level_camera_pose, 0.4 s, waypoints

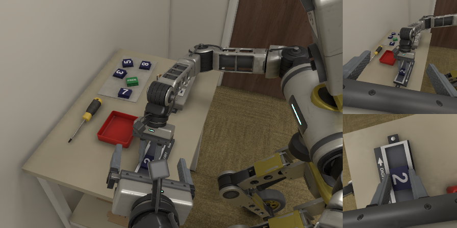R -41 707 486, -14 90 -42, -95 -1 31, 35. L -22 431 297, -8 32 94, 95 30 -2, 110. Base. Camera 745, 3 72 69, 100 -4 0
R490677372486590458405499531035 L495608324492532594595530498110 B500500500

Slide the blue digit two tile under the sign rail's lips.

R486677361485589458405499531023
